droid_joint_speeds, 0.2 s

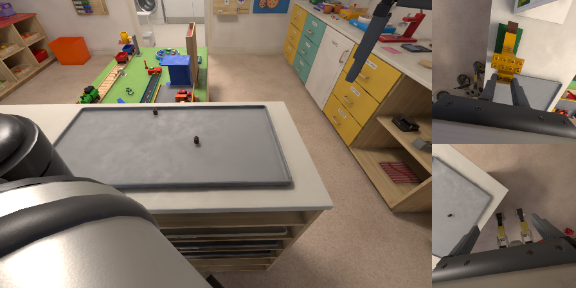R joints 125 10 -95 80 -56 98 -109, 403 8 317, 0 0 -100, 0 -100 0, 110. L joints 85 145 -71 87 -87 106 -108, -49 650 205, 0 -1 -100, 77 63 0, 30. Torso joints 354. Base. Head 40 46. Camera 102 52 428, 53 45 -72, 64 -76 0

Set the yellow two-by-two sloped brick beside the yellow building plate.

[0.00, 0.00, 0.00, 0.01, 0.00, 0.00, 0.00, 0.00, 0.00, 0.00, -0.01, 0.00, 0.00, 0.00, 0.00, 0.60, 0.001, 0.000, 0.000, 0.00, 0.00, 0.00]
